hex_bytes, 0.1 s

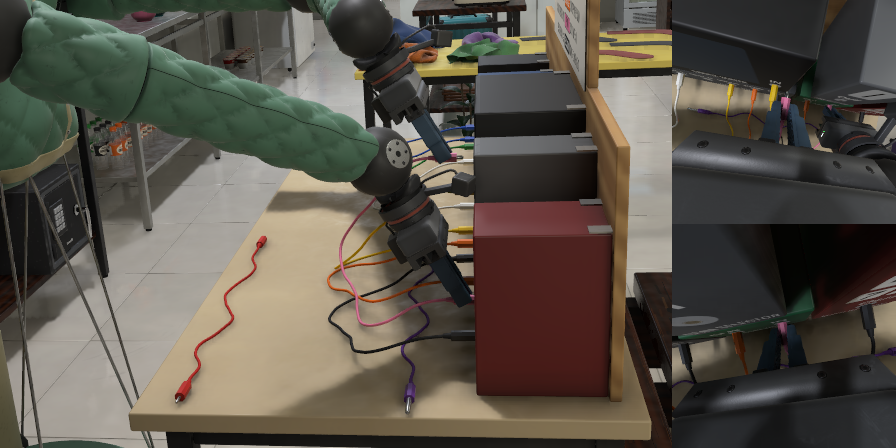R 131 507 1175, 48 88 -7, -14 0 -99, 11. L 125 353 1322, 50 87 -8, -15 0 -99, 11. Base. Camera 567, -2 32 95, 100 7 0

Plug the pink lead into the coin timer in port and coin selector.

800800800800800800CAD800800800800800800FFF803800803
